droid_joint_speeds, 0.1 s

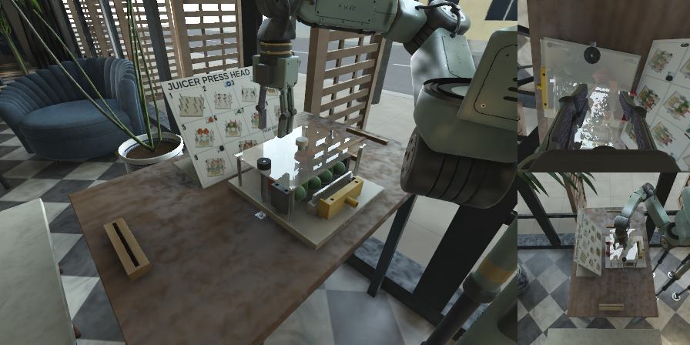R joints 66 111 -65 123 -57 97 145, 568 26 194, 0 2 -100, 98 17 0, 53. Torso joints 611. Base. Camera 171 417 422, 64 -55 -54, -66 -75 -1

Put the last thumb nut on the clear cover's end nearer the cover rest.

[0.26, -0.13, -0.07, -0.43, -0.15, 0.22, -0.58, 0.56, 0.000, 0.000, 0.000, 0.00]
